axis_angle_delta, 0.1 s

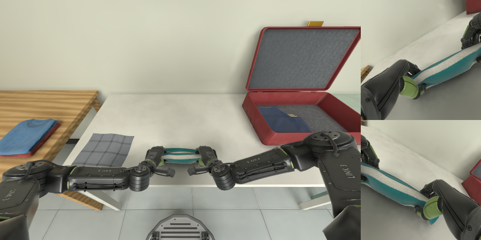R 410 -89 27, 24 21 -95, 97 0 24, 23, tips 17 30 123, 21 67 125, 4 68 124, -13 67 122, -28 68 109. L 410 81 27, 26 -20 -94, -96 1 -27, 15, tips 17 -36 121, 21 -66 125, 4 -68 124, -13 -66 122, -28 -67 109. Base. Head 0 46. Camera 101 0 624, 70 0 -72, 0 -100 0

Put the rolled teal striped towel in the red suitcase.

right position: 0.3 -0.1 -0.1; rotation: 0.01 0.37 -0.93 0.3; gripper: 0.0; thumb: 0.2 3.3 -1.4; index: -0.1 -1.7 -0.6; middle: 0.1 -0.8 -0.3; ring: 0.0 -0.2 0.0; little: 0.0 -0.1 0.0
left position: 0.3 0.1 0.0; rotation: -0.02 -0.51 0.86 0.6; gripper: 0.0; thumb: 0.2 -2.5 -1.1; index: 0.0 1.6 -0.5; middle: 0.1 0.8 -0.2; ring: 0.1 0.2 0.0; little: 0.0 0.1 0.0
base: 0.0 0.0 0.0
head: 0.0 -0.1
